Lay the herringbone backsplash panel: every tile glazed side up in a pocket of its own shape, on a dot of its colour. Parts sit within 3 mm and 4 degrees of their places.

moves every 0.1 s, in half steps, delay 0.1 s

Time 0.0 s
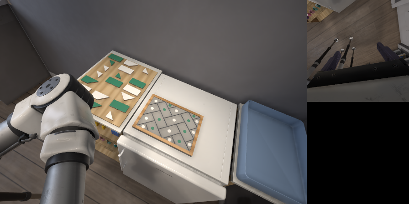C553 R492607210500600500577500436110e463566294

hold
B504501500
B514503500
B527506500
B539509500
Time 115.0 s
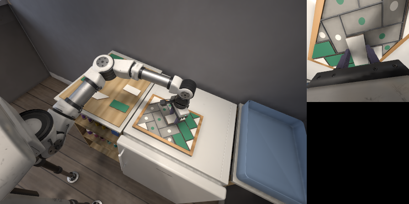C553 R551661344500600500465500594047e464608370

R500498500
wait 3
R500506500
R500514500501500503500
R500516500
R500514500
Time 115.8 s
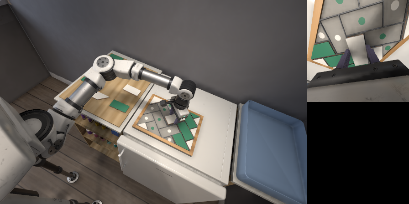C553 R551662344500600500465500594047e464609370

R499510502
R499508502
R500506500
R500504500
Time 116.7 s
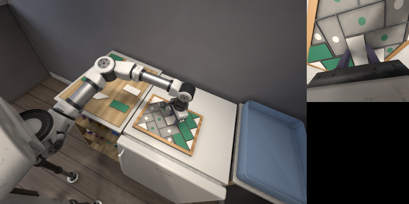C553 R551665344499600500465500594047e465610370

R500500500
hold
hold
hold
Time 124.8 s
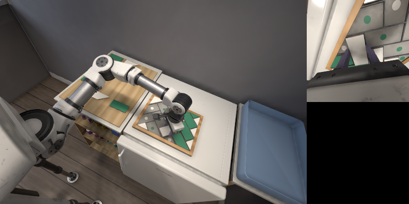C553 R543663327500600500465500593047e464608370

R500508500
R500506500
R500504500
R500502500
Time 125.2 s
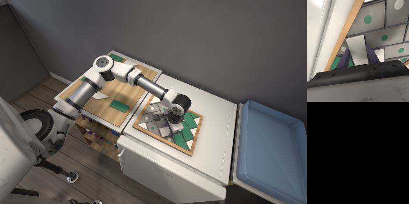C553 R543665327500600500464500593047e464609370

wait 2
R500502500500502500510
R500500500500502500508
R500500500500500500500
hold
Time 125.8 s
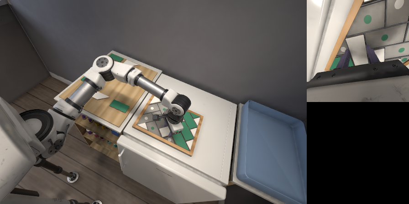C553 R543665327500600500465500594051e464610370

hold
hold
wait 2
R498488499
R498474499
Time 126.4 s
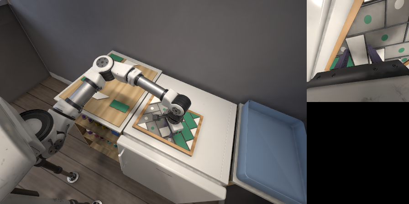C553 R543665327500600500465500594055e464609370

R494458504500502500500
R484452509500506500503
R458458521500512500500
R432472534500520500500
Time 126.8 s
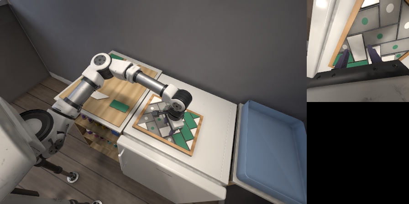C553 R542657328500600500467500594055e461606370

R407486549500530500500
R389496557499536502500
R381500561499538502500
R380502560499538502500
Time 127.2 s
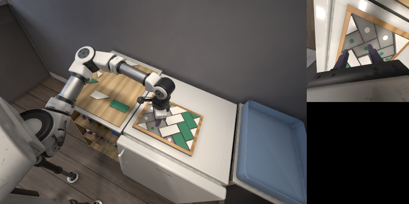C553 R523653338501600500487500599058e442606378

R380506560499538502500e371542525
R381512561499538502500e369542513
R384520559499536502500e362520493
R392524556499534502500e370516482
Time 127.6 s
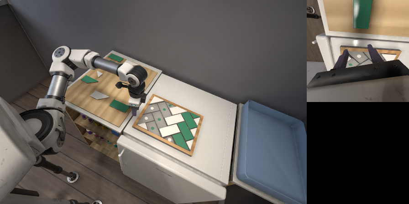C553 R497655351501600500516500599058e413613383

R411524544499528502500e390504474
R434520533500522500500e419496472
R460514521502514501500e451500482
R481508510e481510495
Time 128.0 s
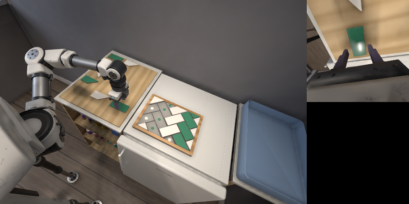C553 R477659361501600500537500593058e389615378

R492504504499502502500e496508500
hold
hold
hold
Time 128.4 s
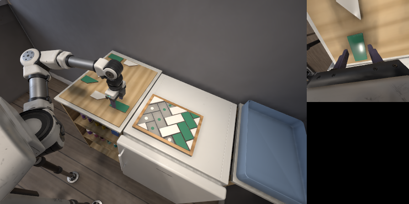C553 R474661362500600500539500592058e386616377

hold
R500510500
R500518500
R500522500
R500522500
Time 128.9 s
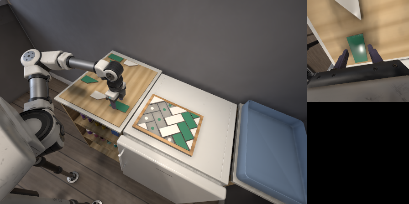C553 R474663362500600500539500592058e386617378

R500516500
R500510500
hold
R500502500
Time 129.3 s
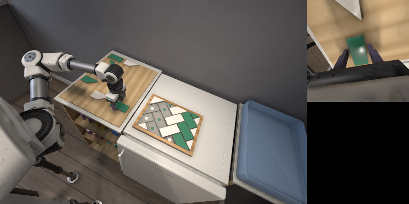C553 R474666362500600500539500592058e386619378

R500500500500498500479
hold
hold
hold
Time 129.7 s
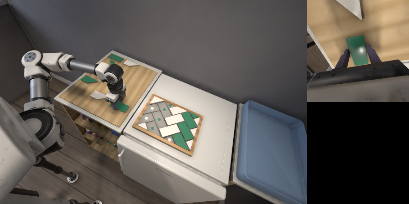C553 R474666362500600500538500592048e386619378

hold
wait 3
R500486500
R500470500500502500500
R505456498500504500500
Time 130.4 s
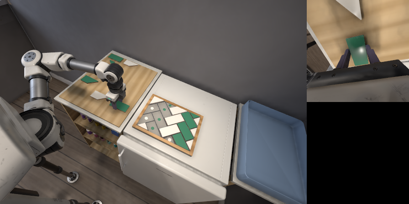C553 R474664362500600500539500592047e386618378

R517448496500506500500
R543454488500516500500
R571468482500528500500
R596486476500540500500
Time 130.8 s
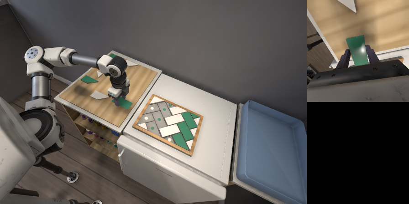C553 R483654360500600500550500587047e397612380

R614496470501546498500
R623502467501548498500
R623506467501550498500
R619514467501550498500
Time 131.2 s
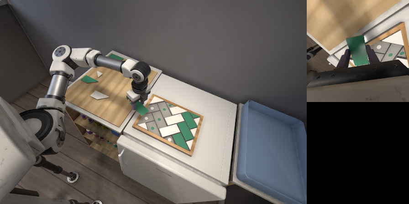C553 R506654354500600500574501567047e418611383

R611524471501546498500
R592528477501536498500
R568528483501528498500
R542520490501518498500
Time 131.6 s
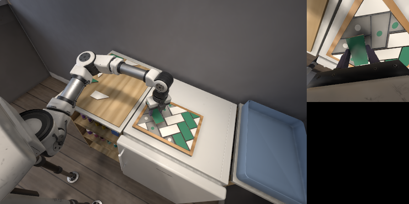C553 R527659348500600500591500541047e442614381

R521510495
R507504498500502500500
hold
hold
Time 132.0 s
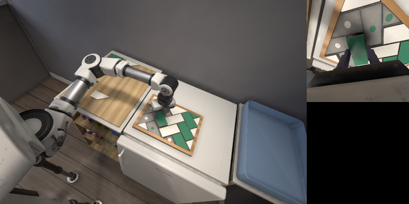C553 R532661347500600500594500535047e448616379

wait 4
R500506500
R500514500
R500516500
R500514500
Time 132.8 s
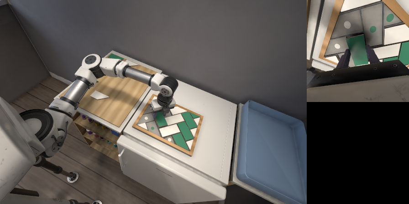C553 R532663347500600500593500535047e448617380

R500510500
R500508500
R500506500
R500504500
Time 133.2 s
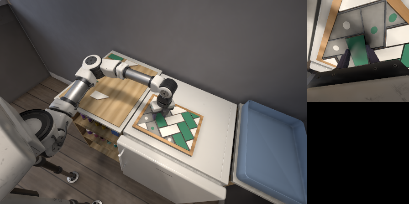C553 R532665347500600500593500535047e448618380

hold
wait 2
R500500500500500500510
R500500500500500500508
hold
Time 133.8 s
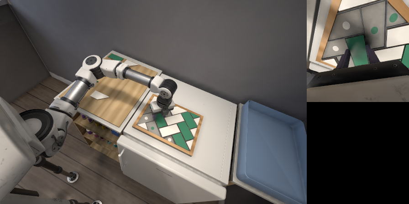C553 R532666347500600500593500535047e448618380

hold
hold
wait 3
R500488500
R498472499
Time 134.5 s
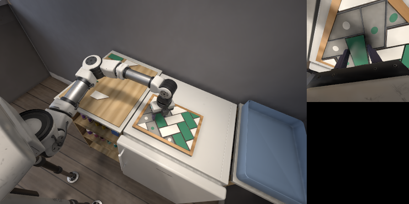C553 R532665347500600500593500535055e448618380

R494458504
R485450512500500500485
R464458529
R442472547
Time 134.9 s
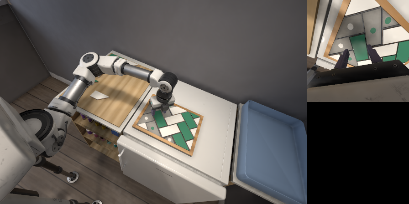C553 R529656349500600500594500535055e447614379

R419486564
R404496573e387496516
R396500579e376486505
R395500581e377496499
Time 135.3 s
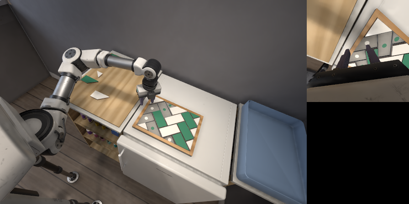C553 R511654363500600500594500535042e427613383

R395500581499502502500
R395500582e391498483
R397500583e391486472
R397500581500500500500e402496470
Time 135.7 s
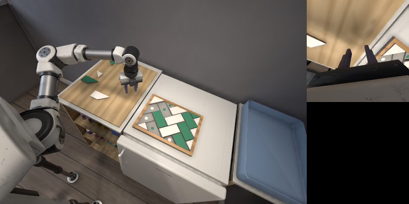C553 R487653381500600500594500535040e401613381

R397502581
R395504582e419516470
R395510581e428494463
R397516581e436490461
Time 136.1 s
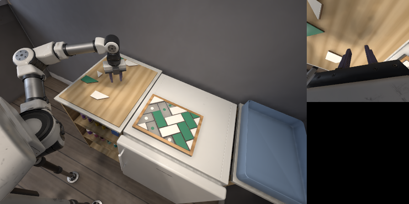C553 R464654399501600499594500534040e381614375

R401518578
R406522574502502501500
R424522561
R443518545
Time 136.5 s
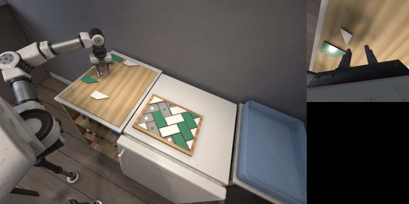C553 R443659415501600500594500534040e369616368

R467510526
R484504513
R496502505
hold
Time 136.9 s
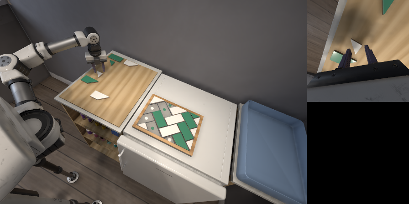C553 R437661421500600500594500534040e366618366

hold
R500500500
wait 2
R500508500
R500518500
R500522500
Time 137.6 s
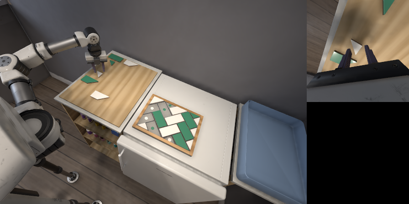C553 R437661421500600500594500534040e366618366

R500522500
R500516500
R500510500
hold
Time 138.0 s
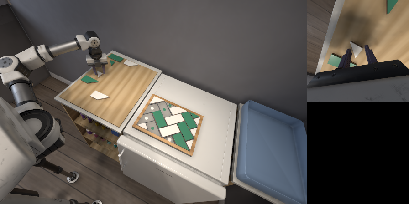C553 R437666421500600500594500534040e365620366

hold
R500500500498500499479
hold
hold
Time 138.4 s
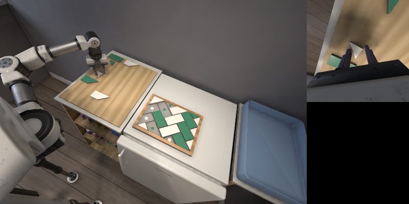C553 R437666421500600500594500534040e365621366

hold
hold
hold
hold
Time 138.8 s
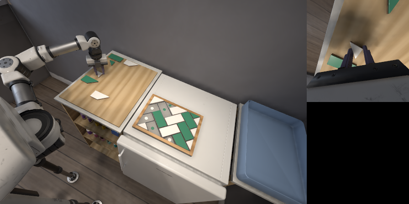C553 R437666421500600499594500534030e365621366

hold
R500486500
R501470498
R504456495500498500500
R513448488500496500500
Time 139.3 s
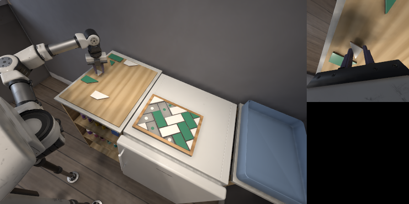C553 R437662420500600499594500534030e366619366

R533456468500494500500
R556470448499488502500
R575484430499484502500
R589494416500482500500
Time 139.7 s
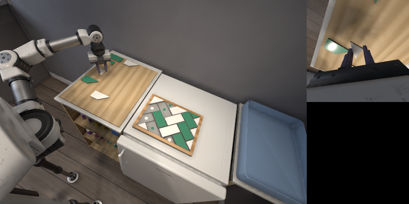C553 R446654412500600500591500541030e369613367

R595500410501480498500
R596502408498480499500
R598502408498480499500
R598500408500478500500
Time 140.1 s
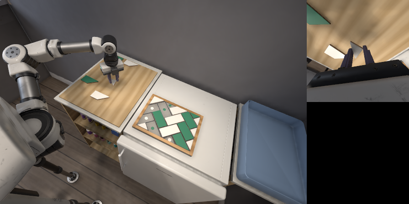C553 R467653392500600500585500553030e378608371

R597500406500478500500e580478526
R596500408499480497500e589498531
R598500408499480497500e597498527
R598500408498480499500e610508526
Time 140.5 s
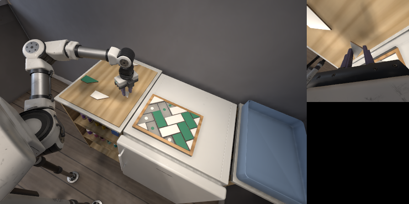C553 R488653372500600500575500566030e396604377

R598500408500480500500e615504517
R597502410500480500500e618496505
R597502410501480498500e623508501
R598502408501480498500e623508490
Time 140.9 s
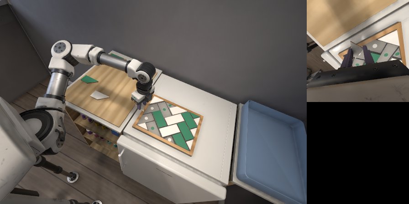C553 R510654352499600500564500577030e421603380

R598508408501480498500
R595516410500480500500
R592520413498480499500
R588522419499480497500e608528463
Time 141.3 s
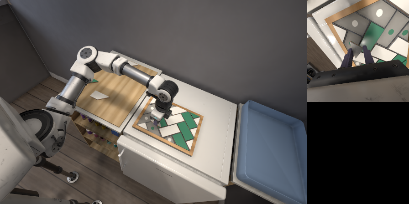C553 R531656332499600500552500586030e448603375

R573522435501484498500e588538469
R554520452501490498500
R532512471501494498500
R516504487
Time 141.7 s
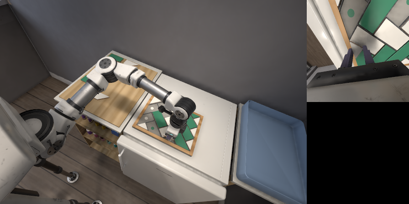C553 R545660319500600500542500591030e468608367

R506502496
hold
hold
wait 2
R502500501500498500500
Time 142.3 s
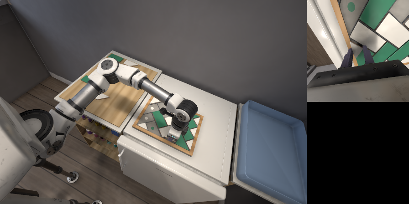C553 R546661318500600500542500591030e470608366

hold
R500500500
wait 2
R500506500
R498512499499502497500
